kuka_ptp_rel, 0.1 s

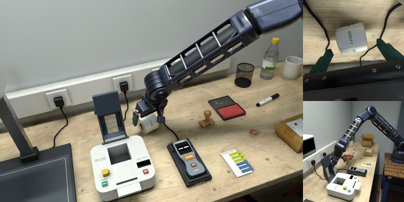R joints -13 45 41 96 -65 42 -106, 791 449 71, 39 11 -92, -26 97 0, 110. Camera 44 634 756, 76 -21 -62, -31 -95 -6

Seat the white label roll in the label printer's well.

PTP_REL {A1 -0.21, A2 -0.21, A3 -0.34, A4 0.31, A5 -0.70, A6 -0.49, A7 0.64}
GRIP(69.9)
